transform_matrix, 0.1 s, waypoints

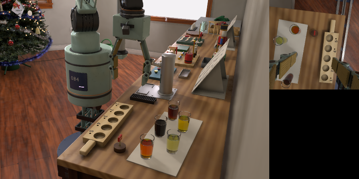R 507 481 1084, 0 -1 -100, -2 -100 1, 114. Camera 1455 858 1489, -85 -32 -41, -36 93 4
matrix: 1.000 -0.019 -0.005 0.507 -0.019 -1.000 -0.012 0.481 -0.004 0.012 -1.000 1.084; gripper: 0.114

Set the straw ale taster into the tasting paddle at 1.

matrix: 1.000 0.000 0.000 0.512 0.000 -1.000 0.000 0.525 0.000 0.000 -1.000 1.057; gripper: 0.087
